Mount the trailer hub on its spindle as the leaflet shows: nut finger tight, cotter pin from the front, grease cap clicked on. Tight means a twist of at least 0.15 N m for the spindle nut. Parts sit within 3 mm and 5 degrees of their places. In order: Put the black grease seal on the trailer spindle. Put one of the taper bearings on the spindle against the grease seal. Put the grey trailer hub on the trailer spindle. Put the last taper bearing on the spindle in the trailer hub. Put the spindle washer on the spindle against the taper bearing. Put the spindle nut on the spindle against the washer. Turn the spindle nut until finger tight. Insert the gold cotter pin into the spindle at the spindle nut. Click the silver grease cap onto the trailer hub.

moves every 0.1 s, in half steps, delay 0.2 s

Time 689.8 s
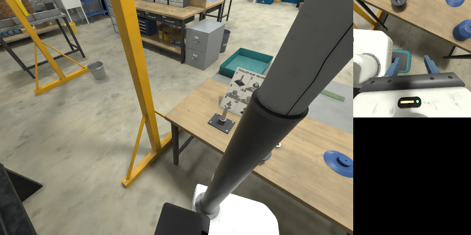C549 R616616225506588547599500488064e540518231

B539498507
B537498507
B535498508
B532499509
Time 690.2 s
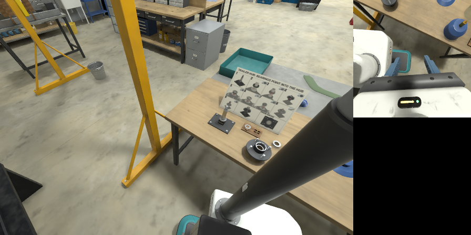C549 R634616219506588547599500487064e560518225

B529499510
B526499510
B524499510
B521499510
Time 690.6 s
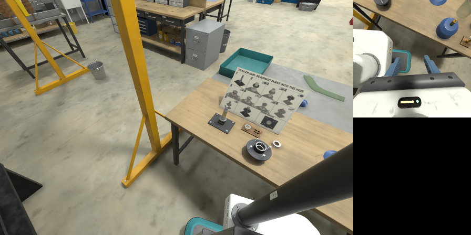C549 R647616215506588547599500487064e572518221

B518499510
B515499510
B512499510
B510500510
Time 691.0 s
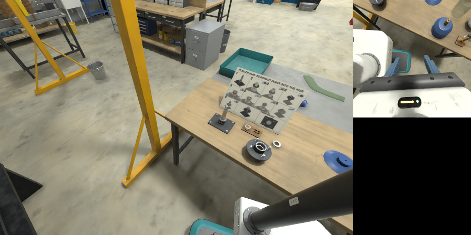C549 R655617212506588547599500487064e580518218

B507500510
hold
B501500509
B502500513
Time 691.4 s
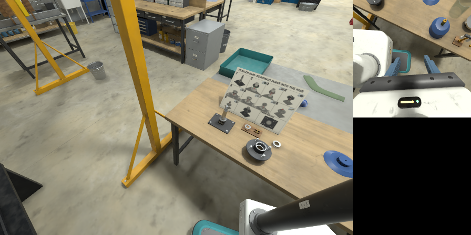C549 R659617211506588547599500487064e583518217

B503500520
B504500530
B506500541
R498498501 B509501553
